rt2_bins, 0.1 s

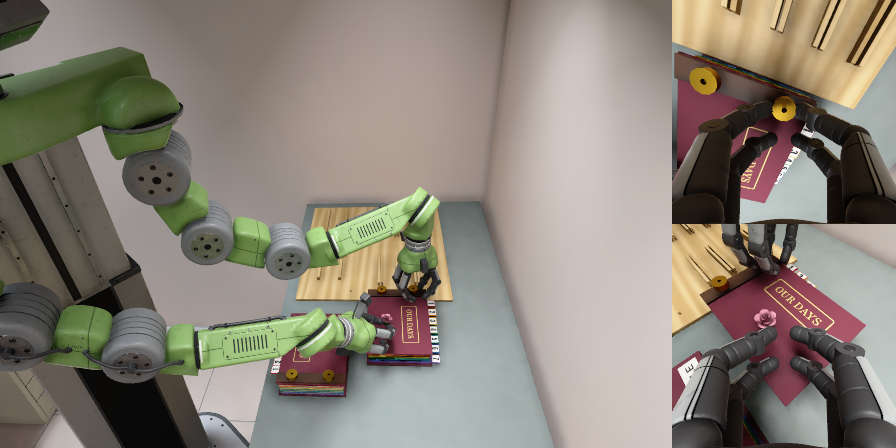R 366 469 69, 0 77 -64, 100 0 0, 12, tips 18 -14 146, 18 14 147, -18 14 146, -18 -14 147. L 344 629 66, 0 0 -100, 51 86 0, 20, tips 18 18 147, 18 -18 147, -18 -14 146, -18 16 146. Base. Camera 864 -87 904, -61 55 -57, 70 71 -7

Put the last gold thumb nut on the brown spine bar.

0 128 128 128 128 128 128 231 128 128 128 128 128 128 128 128 128 128 128 128 125 126 128 128 128 88 245 128 128 128 128 128 128 128 128 128 128 128 128 128 128 128
